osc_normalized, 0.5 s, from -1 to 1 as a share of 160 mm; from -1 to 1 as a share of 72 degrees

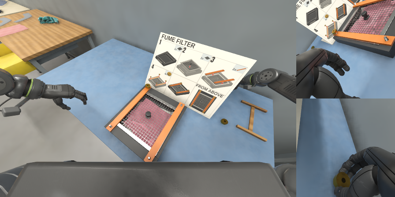R 532 -494 14, 0 0 -100, 96 27 0, 20, tips 12 23 104, 21 57 105, 4 56 104, -8 34 49, -18 33 44. L 339 300 133, 0 0 -100, -50 86 0, 49, tips 13 -8 105, 20 -70 105, 5 -70 105, -8 -34 55, -18 -33 50. Base. Head 0 55. Camera 124 0 486, 57 0 -82, 0 -100 0

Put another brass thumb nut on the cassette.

[0.000, 0.002, 0.226, 0.000, 0.000, 0.000, 0.86, -0.006, -0.023, 0.013, 0.003, 0.005, 0.000, 0.000, 0.007, 0.004, -0.006, 0.006, -0.008, -0.003, 0.006, -0.007, 0.002, 0.002, 0.224, 0.000, 0.000, 0.000, -0.23, 0.000, 0.000, 0.000, 0.000, 0.000, 0.000, 0.000, 0.000, 0.000, 0.000, 0.000, 0.000, 0.000, 0.000, 0.000, 0.000, 0.000, 0.000, 0.000, 0.000]
